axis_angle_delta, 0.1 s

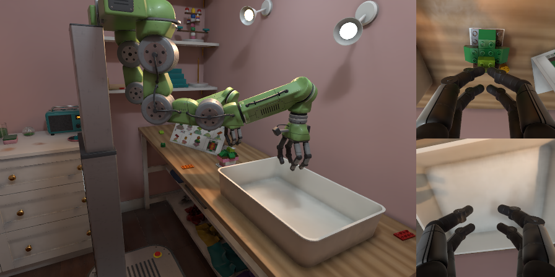R 482 -431 216, 0 0 -100, 14 99 0, 41, tips 18 -28 147, 18 29 147, -18 28 146, -18 -28 146. L 552 37 133, 14 -1 -99, 2 100 0, 2, tips 18 9 146, 18 -9 147, -18 -10 147, -18 9 147. Base. Camera -176 -1011 562, 46 84 -31, 88 -47 3

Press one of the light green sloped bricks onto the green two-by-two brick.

right position: 0.0 0.0 0.0; gripper: 4.1; thumb: 0.0 0.0 0.0; index: 0.0 0.0 0.0; middle: 0.0 -0.1 0.0; ring: 0.0 0.0 0.0
left position: 0.0 0.1 -0.8; rotation: 0.72 0.06 0.69 0.6; gripper: 0.4; thumb: 0.0 0.1 0.0; index: 0.0 -0.1 0.0; middle: 0.0 0.0 0.0; ring: 0.0 0.1 0.0
